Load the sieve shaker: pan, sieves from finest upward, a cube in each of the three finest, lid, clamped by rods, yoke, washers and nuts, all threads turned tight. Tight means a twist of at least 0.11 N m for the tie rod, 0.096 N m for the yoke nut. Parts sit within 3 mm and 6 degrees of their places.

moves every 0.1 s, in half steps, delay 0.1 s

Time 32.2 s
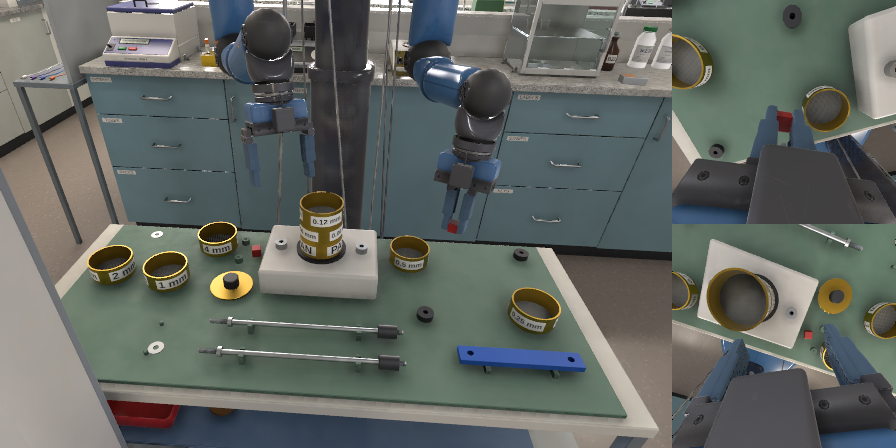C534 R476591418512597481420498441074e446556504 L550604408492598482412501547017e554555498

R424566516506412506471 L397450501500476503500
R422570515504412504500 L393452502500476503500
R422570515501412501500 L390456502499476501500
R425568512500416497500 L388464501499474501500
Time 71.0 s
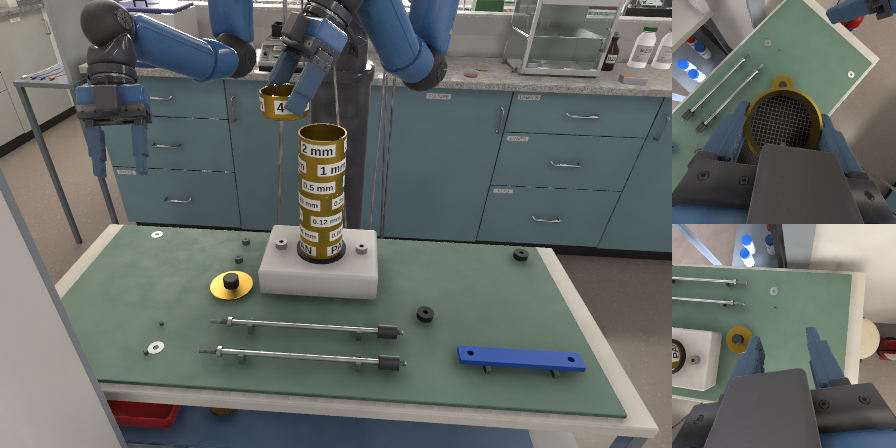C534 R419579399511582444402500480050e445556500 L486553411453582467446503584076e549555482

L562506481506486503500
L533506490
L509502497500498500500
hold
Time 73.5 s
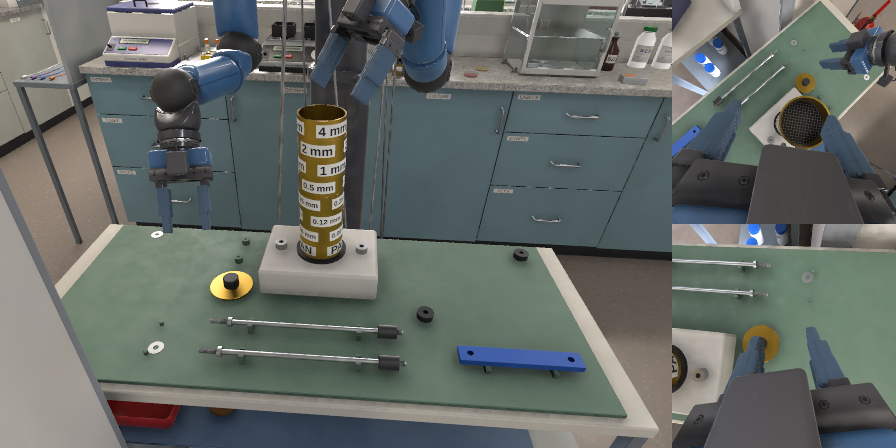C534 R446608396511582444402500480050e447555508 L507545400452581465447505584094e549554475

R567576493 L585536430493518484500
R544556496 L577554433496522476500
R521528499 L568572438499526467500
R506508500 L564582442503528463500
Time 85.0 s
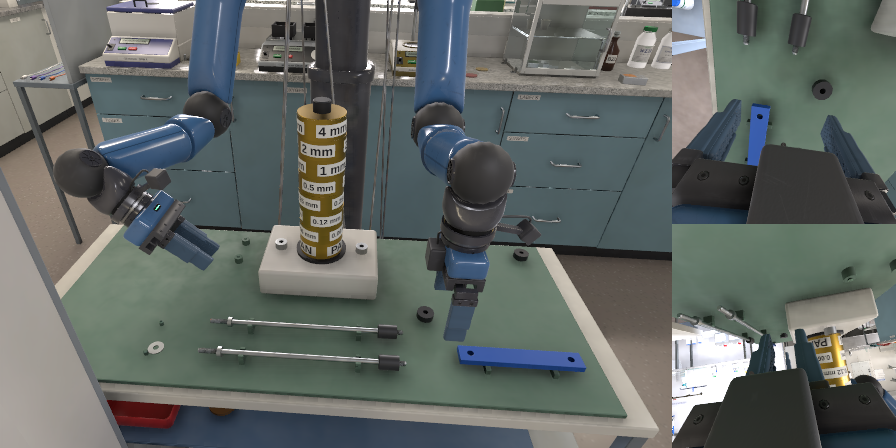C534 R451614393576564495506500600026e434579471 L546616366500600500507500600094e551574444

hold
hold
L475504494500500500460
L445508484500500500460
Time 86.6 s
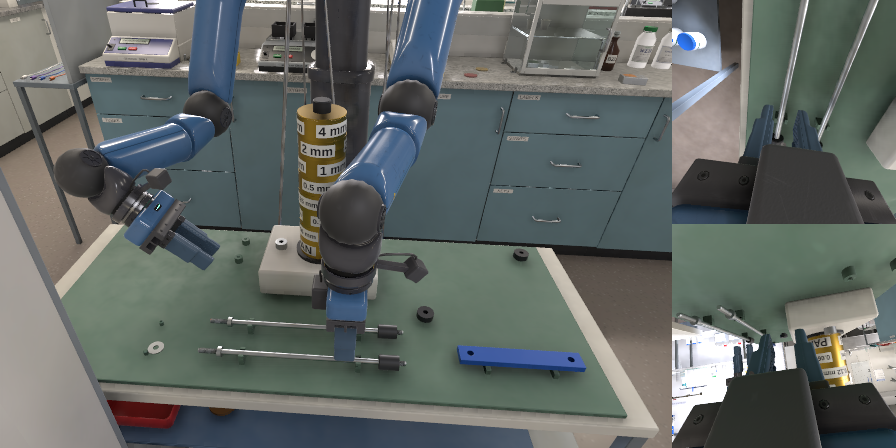C534 R451614394576564495506500600026e434579471 L507624354500600500507500600026e533560430

L500534500
L500532500499498501500
L500524500
L500514500500500500474
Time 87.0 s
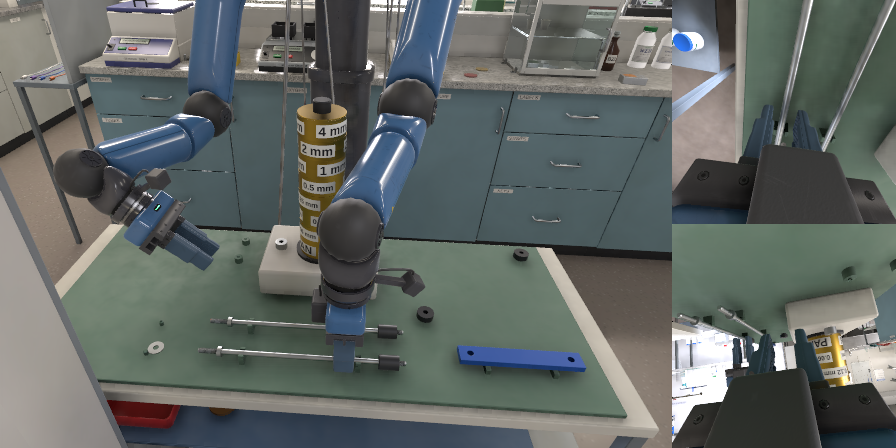C534 R451615394576564495506500600026e434579471 L507632354500600500506500600026e533559429

L500506500
hold
hold
hold
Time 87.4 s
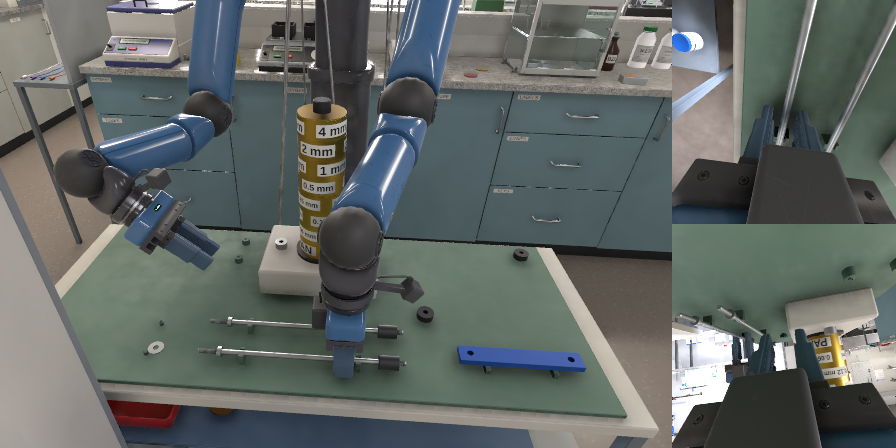C534 R451615394576564495506500600026e434579471 L507633354500600500506500600019e532559428

hold
hold
hold
L501496501
L501478501
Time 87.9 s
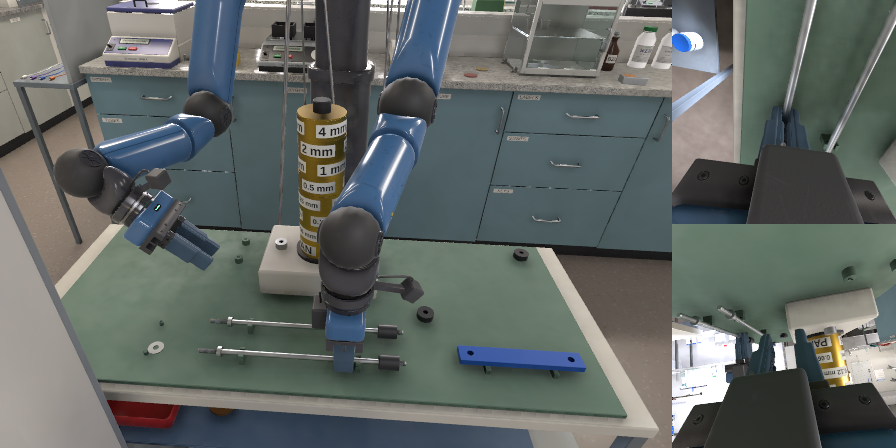C534 R451615394576564495506500600026e434579471 L507633354500600500506500600007e532559429

L501460504499500504500
L504448518497498520500
L507444535496498532500
L511440545495498541500
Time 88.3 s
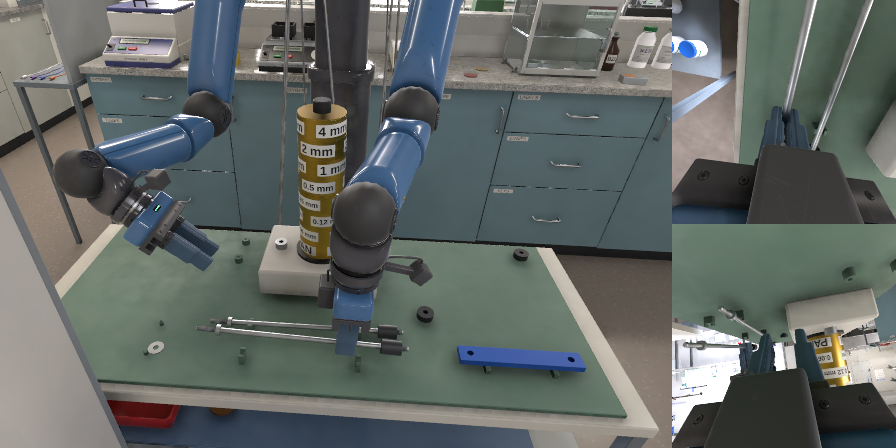C534 R451615393576564495506500600026e434579471 L507623358487599498505503600007e538567436

L515436561495496552500
L516430576495494564500
L518428586498490575500
L518428592502490582500
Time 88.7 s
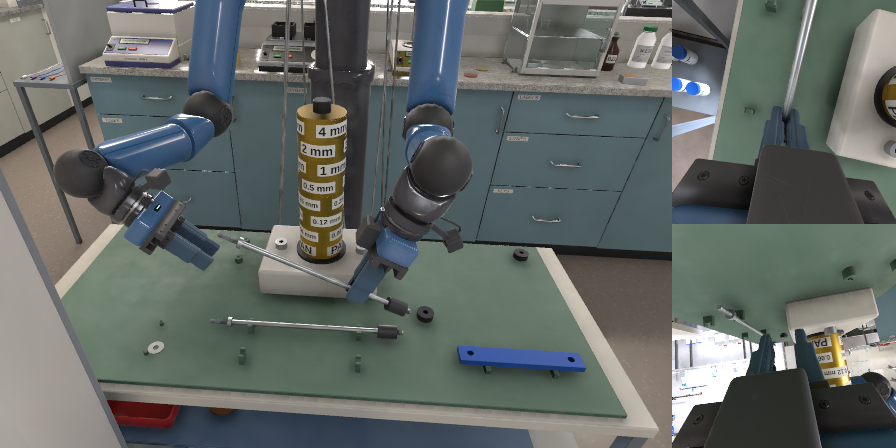C534 R451615394576564495506500600026e434579471 L511608374444583493497507600007e550579455

L516432596506490586500
L513436599508490588500
L508450605502494588500
L501466603497498582500
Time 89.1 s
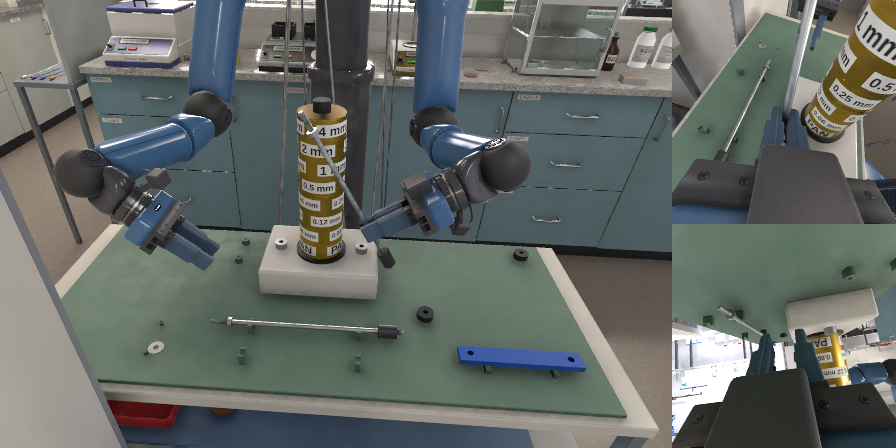C534 R451615394576564495506500600026e434579471 L514595396406533490489499599007e555585480

L497484582494498562500
L493498555491500540500
L494502528494500520500
hold
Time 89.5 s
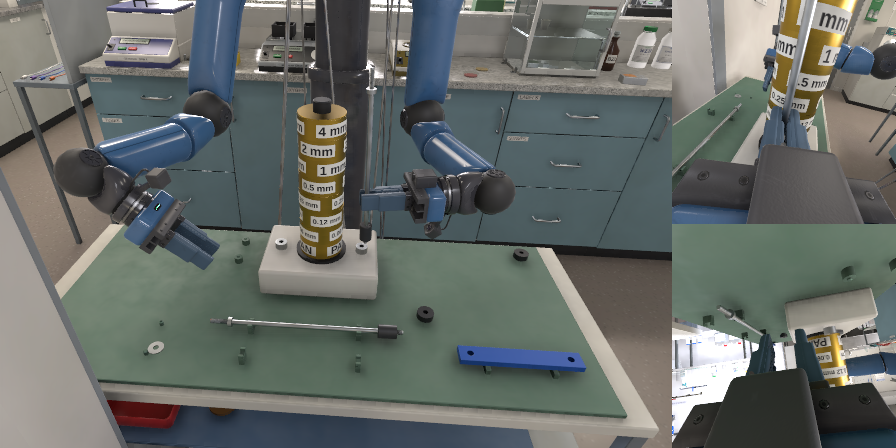C534 R451614394576564495506500600026e434579471 L513593409401500489489500599007e553586493

hold
hold
hold
L499502501
L499506501497500500500
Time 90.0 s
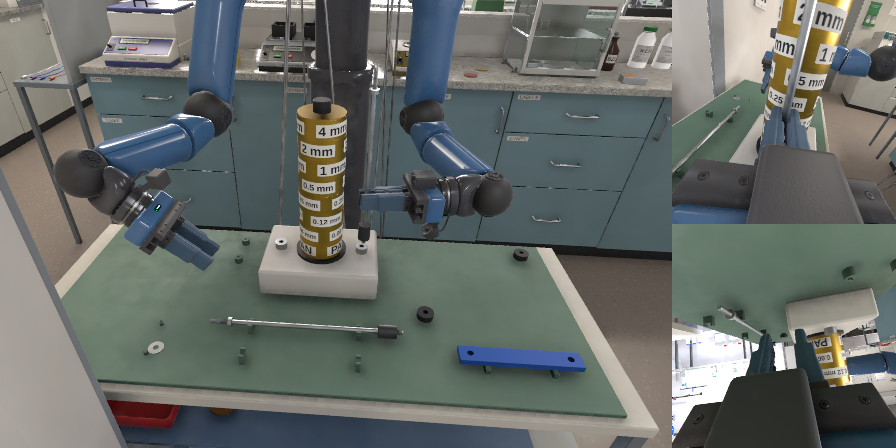C534 R451615394576564495506500600026e434579471 L513593409401500489489500599007e553586493

L499510501
L499510501500500500500
L500508500
L500508500
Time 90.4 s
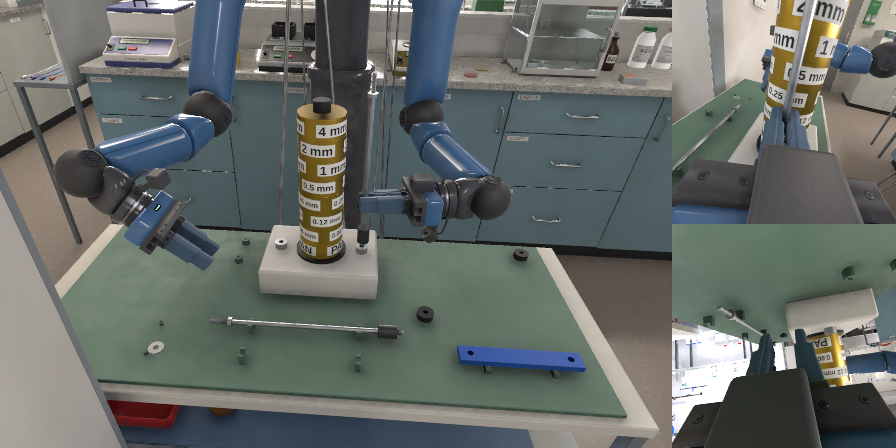C534 R451615394576564495506500600026e434579471 L513595409401500489489501599007e553586493

L500510500
L500508500
hold
L501502501
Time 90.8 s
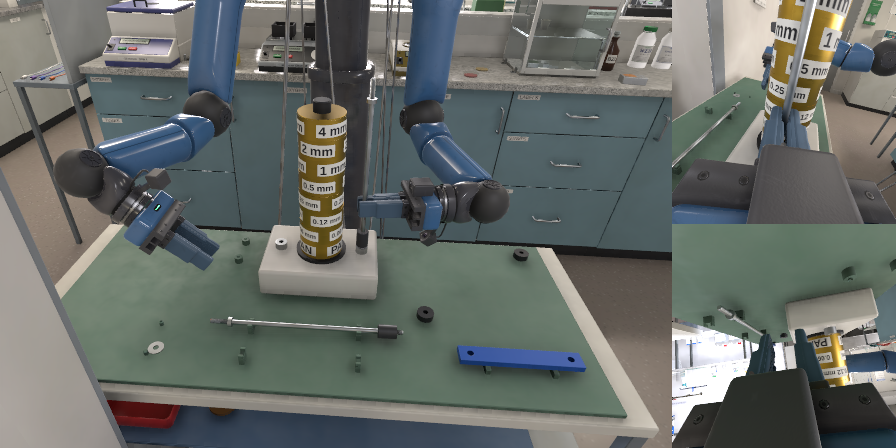C534 R451615394576564495506500600026e434579471 L513597409401500489489500599007e553586492

hold
hold
L500500500
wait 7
L500500500500500500519
hold
hold
hold
hold
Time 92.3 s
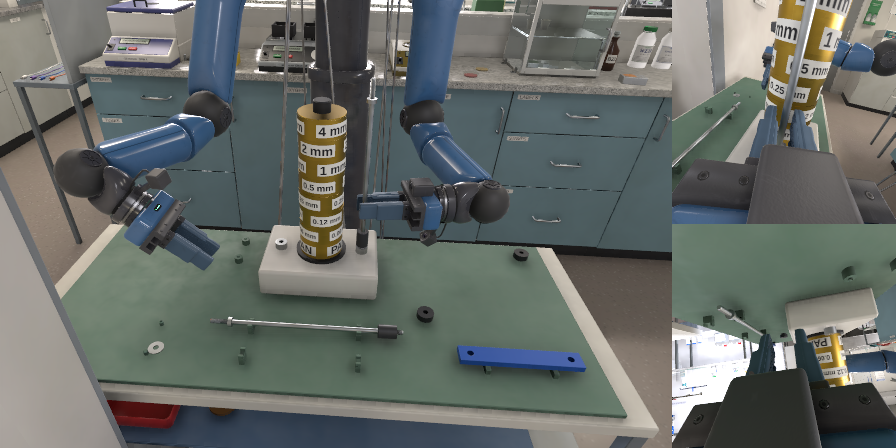C534 R451615394576564495506500600026e434579471 L513597409401500489489500599026e553586492

hold
R504498499 L507498501
R523498489 L527496504
R547496476501500499500 L548494503507498496500
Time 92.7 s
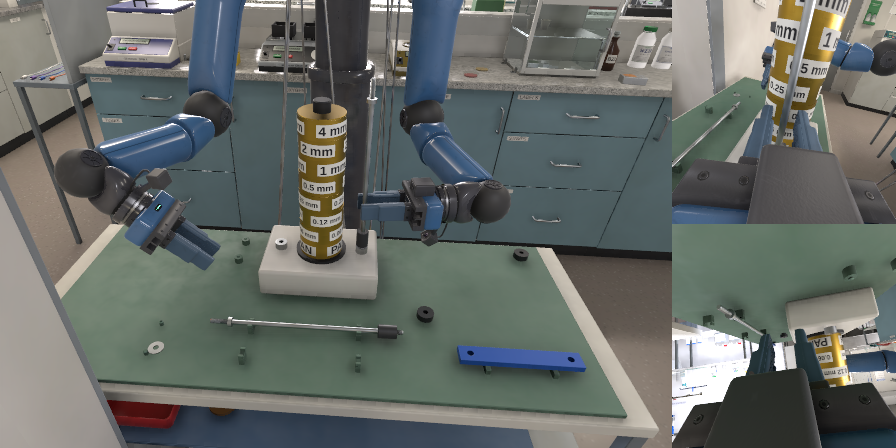C534 R453614393576564495506500600026e435579471 L515596409401500489489500599026e553586492

R575496462 L559502486533494479500
R594498453 L561512468561490462522
R605502450500502500500 L558518454580478452500
R608510453 L556522445587466445500
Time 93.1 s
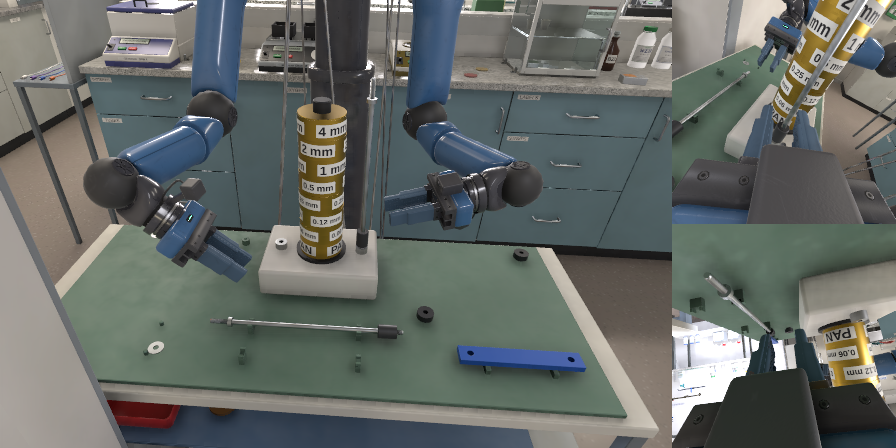C534 R472614383577564496506499600026e440577465 L528598403406530486476466591034e555586486

R609514457 L556524440585454444500
R608518461 L557524438580442444500
R608522461 L560522435570428445500
R602522464 L561520437561420445500
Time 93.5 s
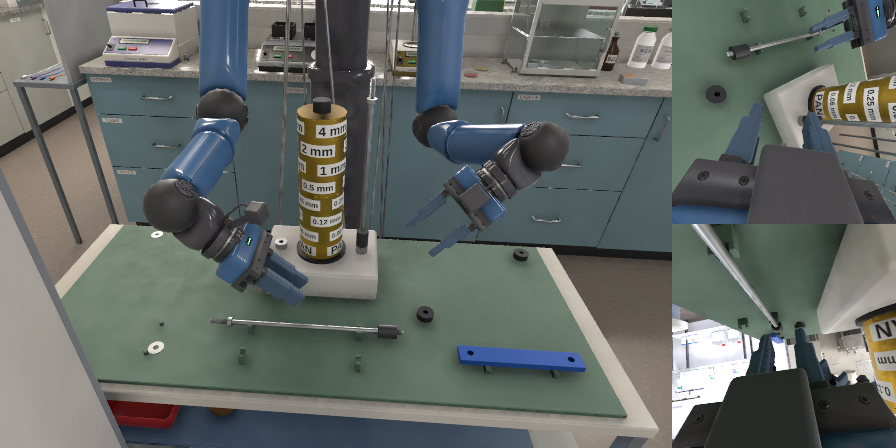C534 R496618374577564496506499600026e448573456 L541604389435574483426445539048e558584473

R579520472499500501500 L563516438551412447500
R552516482 L564514437540406447500
R524508490 L564510440526402446500
L564504442516400445500
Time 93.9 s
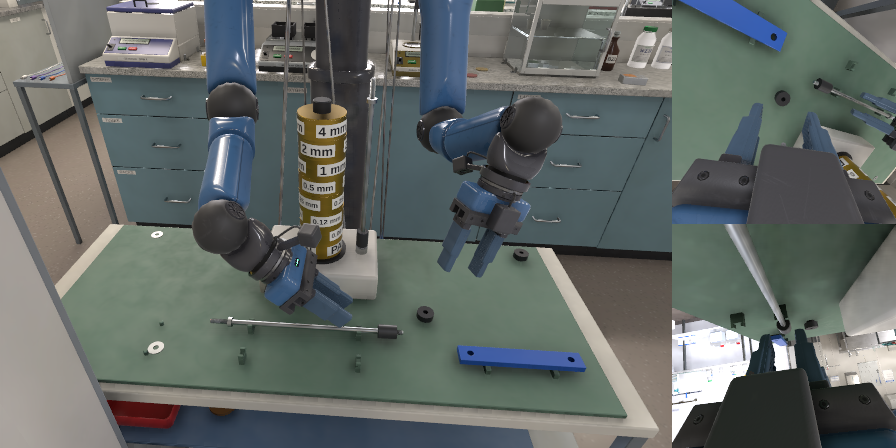C534 R509622369576564496506499600026e453569450 L555607375484597481409478464048e556581460

R499500501 L564500445507400445500
L564498445498402443500
R500500500 L565494444485404442500
L561492448476412442500
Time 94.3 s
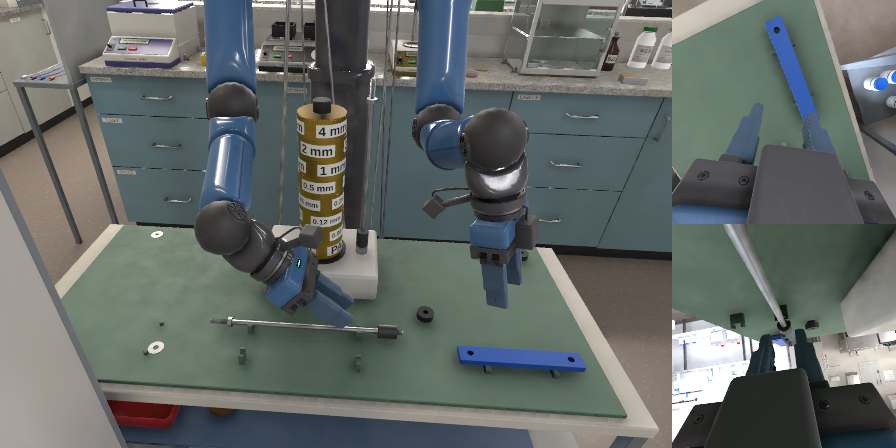C534 R508622370576564495506500600026e453569450 L568606363538592489456507410048e551575446

L548492461476432450500
L533494473480454463500
L517498489487478482500
hold
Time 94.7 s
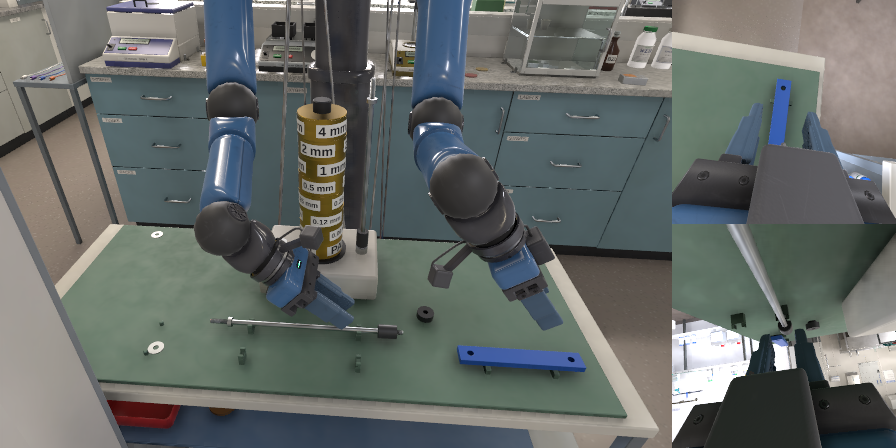C534 R508622369576564495506500600026e453569450 L576604356564577496494500400048e547569438

L501500501500500500500
hold
hold
R499514499500498500500
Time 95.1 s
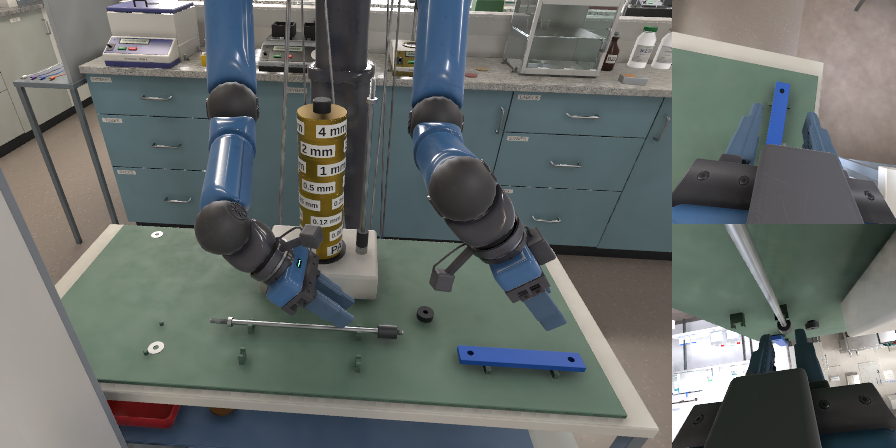C534 R508622370576564495506500600026e453569450 L576604356564577496494500400048e547569438

R500528497
R501532499499498499500
R500532500
R500524500
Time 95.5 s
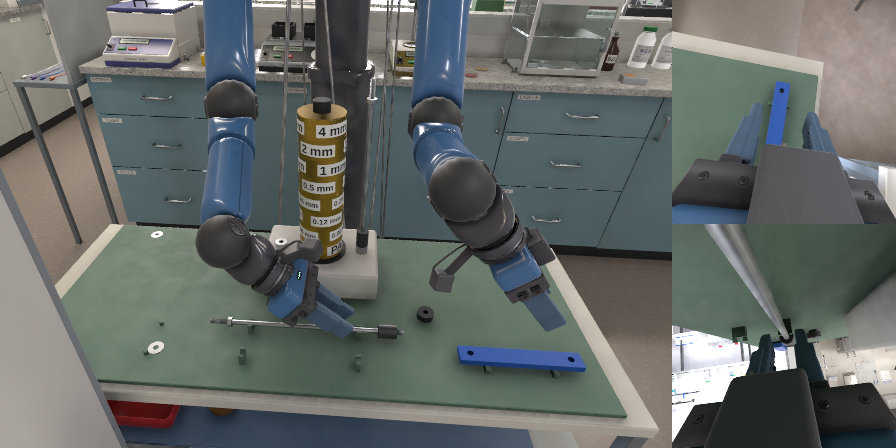C534 R508629369577564496505500600026e454566447 L576605356564577496494500400048e547569438

R500516500500500500474
R500508500
hold
hold
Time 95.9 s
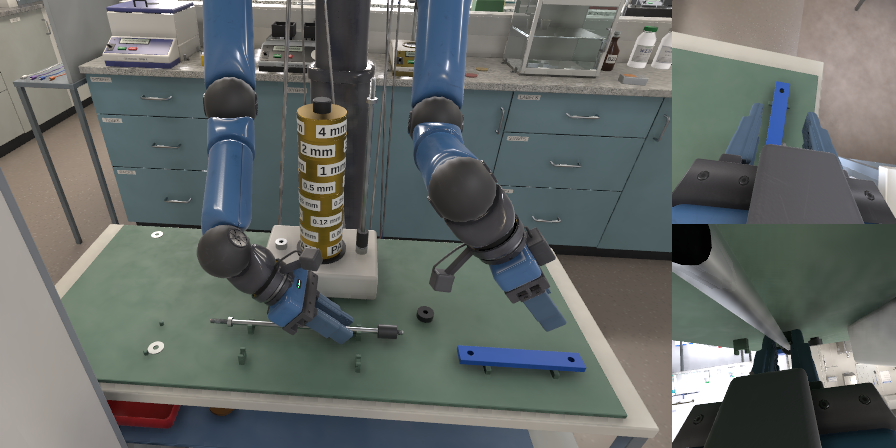C534 R508631369577564497505500600008e454565446 L576605356564577496494500400048e547569438

hold
hold
R500494500
R497476500497498500500
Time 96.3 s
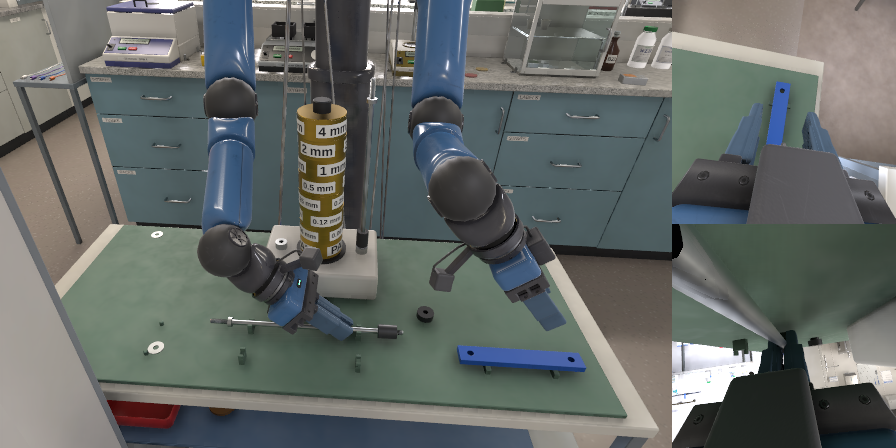C534 R508631369577564496505500600007e454566446 L576605356564577496494500400048e548569438

R491454503490494501500
R473446513469482505500
R453444521446470505500
R438444528432462508500
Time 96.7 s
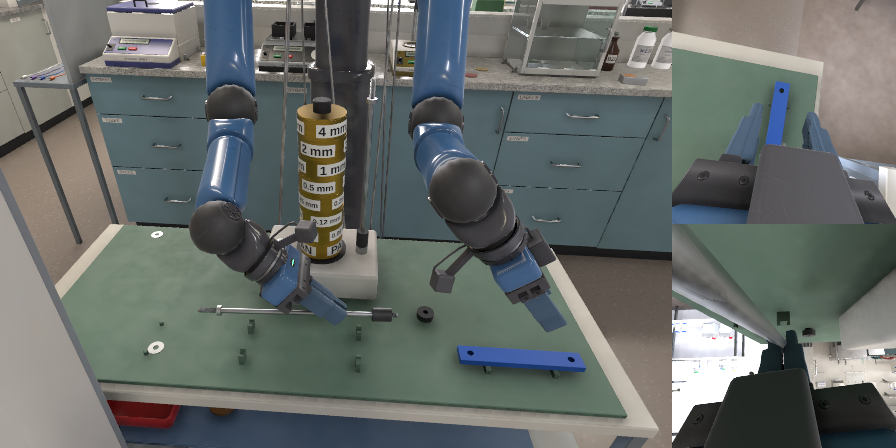C534 R503620371576565491492523597007e451573456 L576605356564577496494500400048e548569438

R428440532419456515500
R426438536411452523500
R435440536408450532500
R449442536409450539500
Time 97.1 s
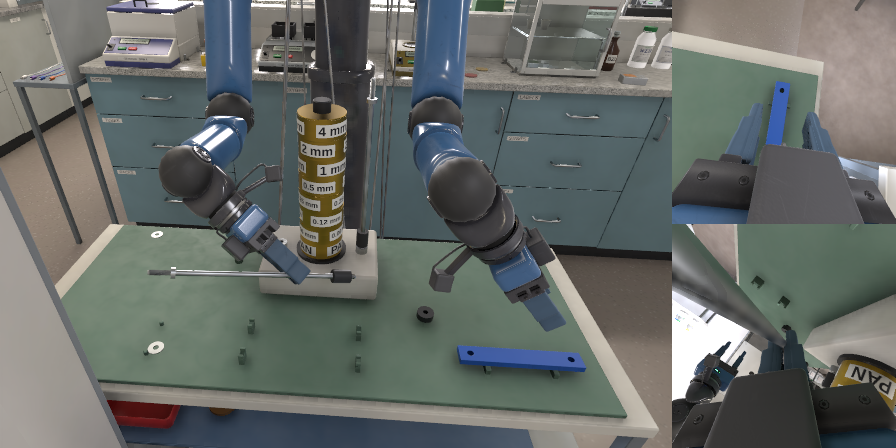C534 R487607379570566473455570555007e446581474 L576605356564577496494500400048e547569438

R462446538413450546500
R466450542418450553500
R467454552422448560500
R473462569430446563500
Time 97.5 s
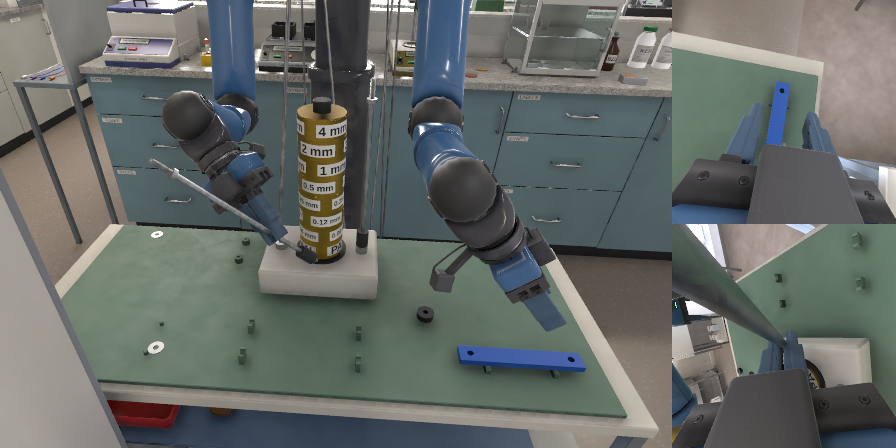C534 R479596389556569455419557486007e446585490 L576605356564577496494500400048e548569438

R481476592442446566500
R494490599456450563500
R507500581474462551500
R514506554488476531500
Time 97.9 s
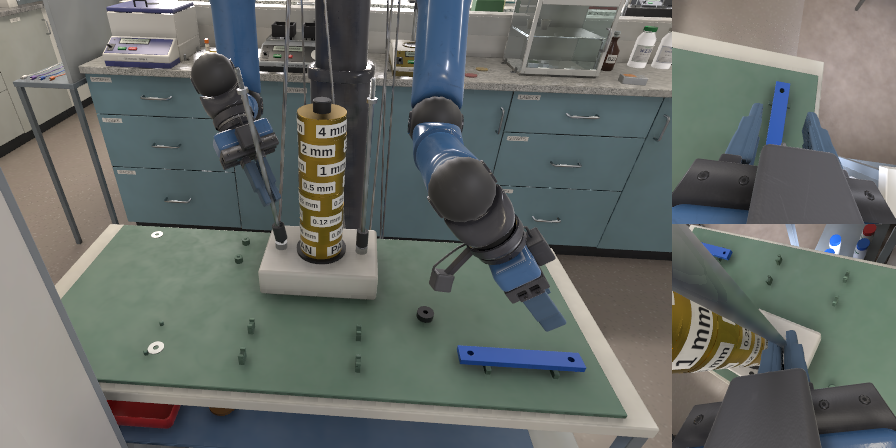C534 R477593408541575448417506444007e446586509 L576604356564577496494500400048e547569438

R510506524497490514500
hold
hold
hold
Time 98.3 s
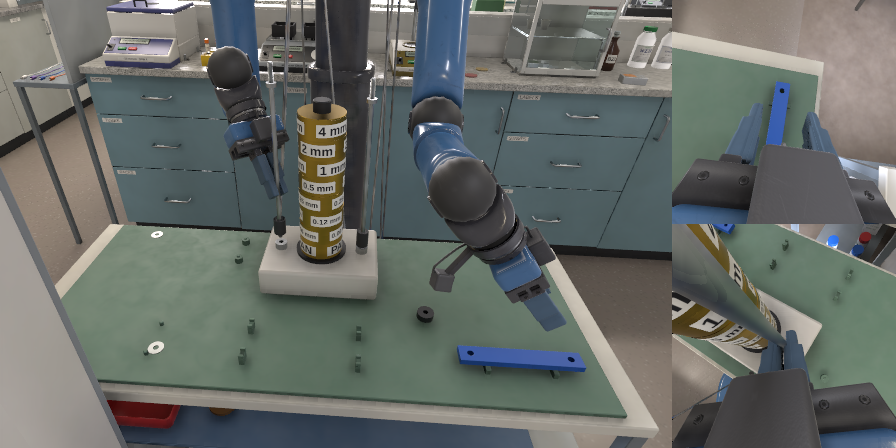C534 R478594411538577448419500441007e445585511 L576605356564577496494500400048e547569438

R501500501
R501504501
R501508501500498500500
R501508501
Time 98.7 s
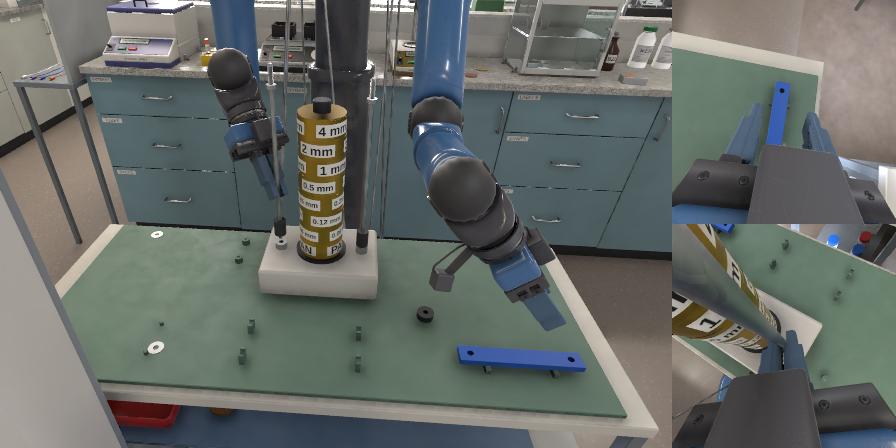C534 R478595411538577449420500440007e445585512 L576605356564577496494500400048e547569438

R500508500
R500508500
R500508500
R500508500
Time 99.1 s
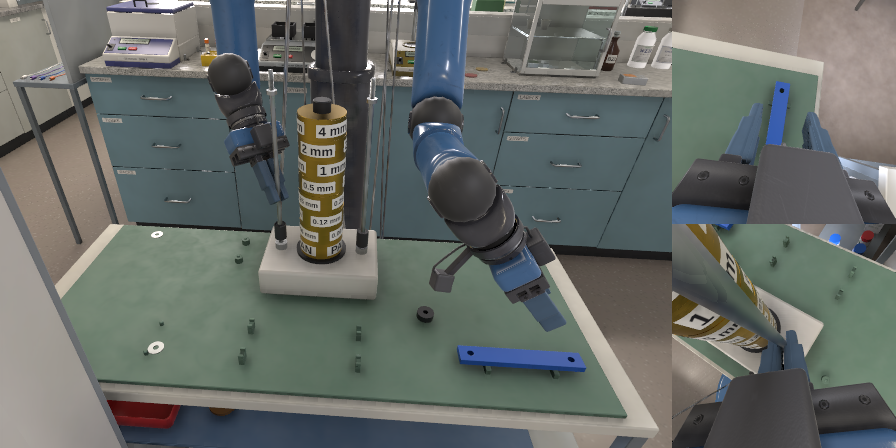C534 R478597411539577449420500440007e445585513 L576605356564577496494500400048e547569438

R500506500
hold
hold
R499498501499500499519
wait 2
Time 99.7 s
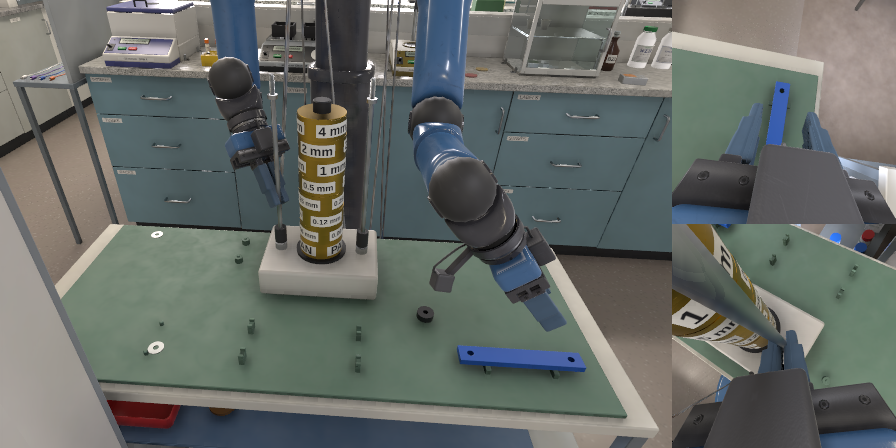C534 R479598411539577449420500440007e445585513 L576605356564577496494500400048e548569438

hold
hold
hold
R500500503 L499500501
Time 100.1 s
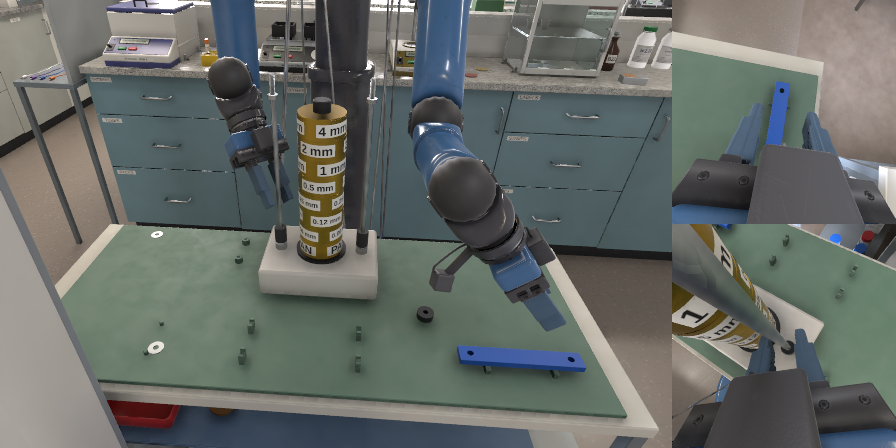C534 R478597411539576448420500440026e445585513 L576605356564577496494500400048e547569438

R490498515 L500512500
R474492534 L500528500
R442492538 L501548501
R412494530 L501564501
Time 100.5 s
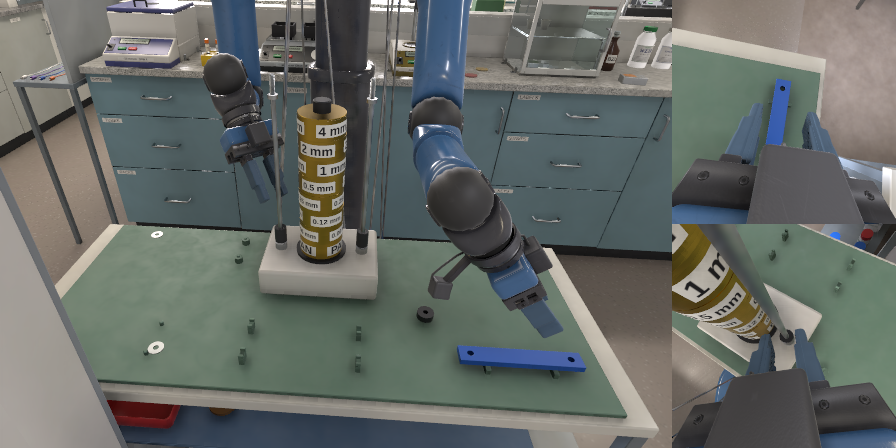C534 R472596416539576448420500440026e446584520 L576611356564577496494500400048e548570438

R412498519 L500560500
R428500509 L499544499
R458502503 L499524499
L500508500
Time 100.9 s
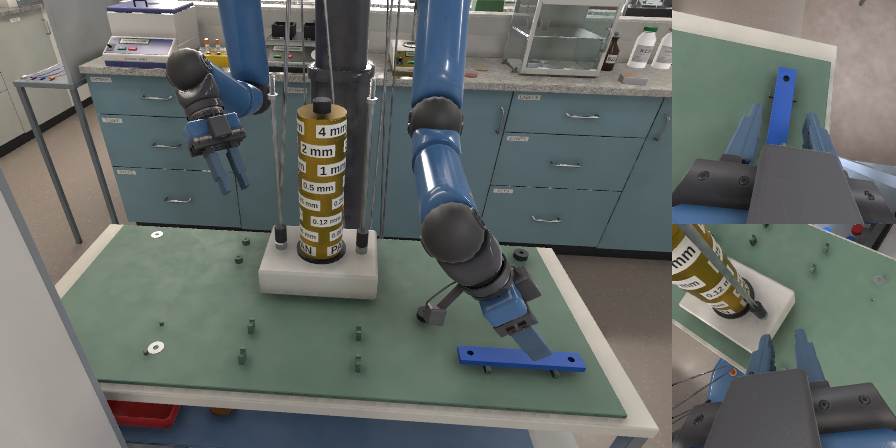C534 R456596419539576448420501440026e451584521 L576621356564577496494500400048e548569438

R499500501
hold
hold
hold
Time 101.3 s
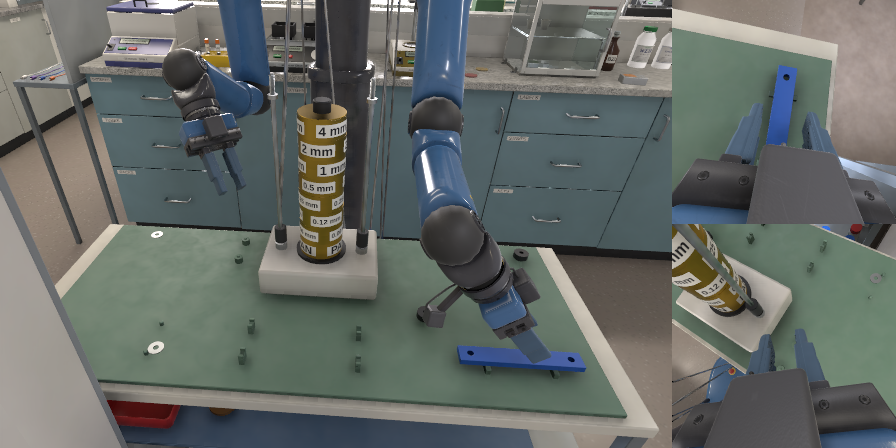C534 R456596420539576448420500440026e451584521 L576621356564577496494500400048e548570438

L497514500
L496526501
L497532503
L499532501
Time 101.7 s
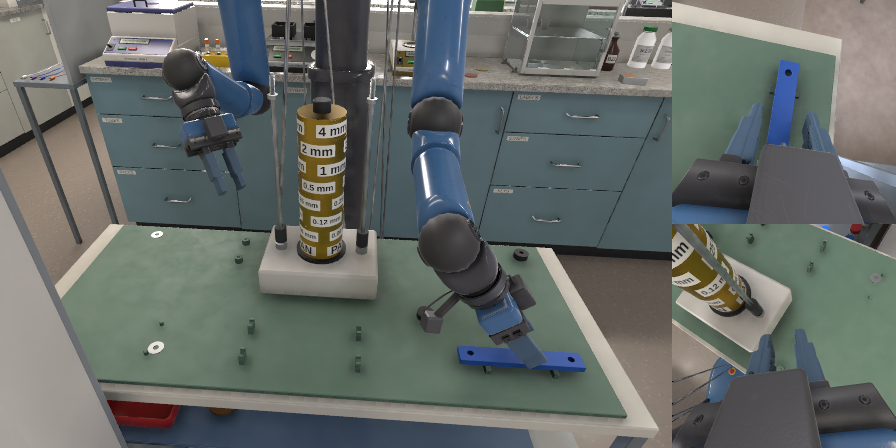C534 R456596420539576448420500440026e451584521 L576626356564577496494500400048e547569438

L500524500
L499514499500500500460
L500506500500500500460
L500502500500500500460
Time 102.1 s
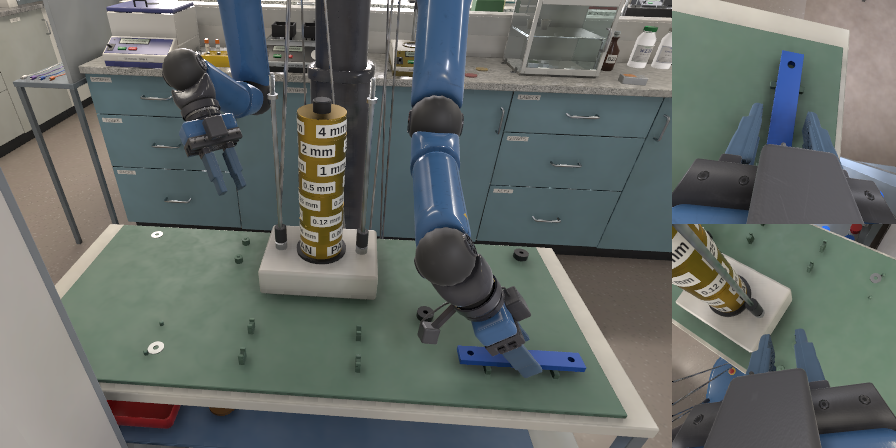C534 R456596420539576448420500440026e451584521 L576630356564576496494500400048e547569437

hold
hold
L500498500500500500466
hold
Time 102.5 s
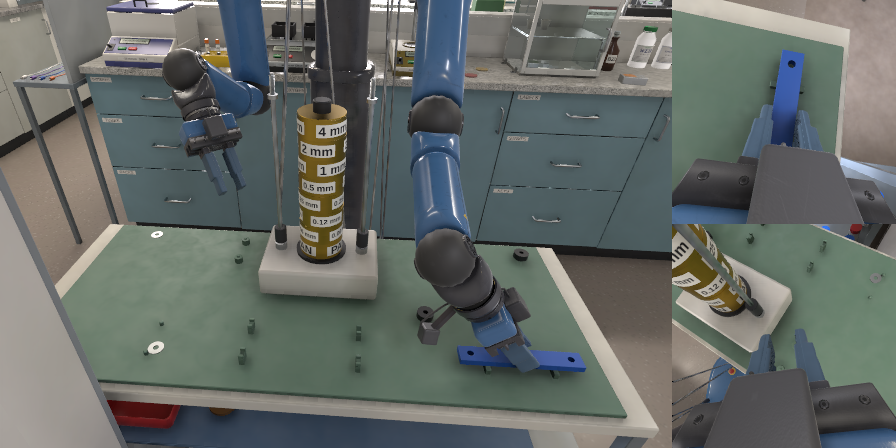C534 R456596420539576448420500440026e451584521 L576630356564576496494500400027e547569437

hold
L500496500500502500500
L501482501501506501500
L503468506503514506500
L508462511510536513500
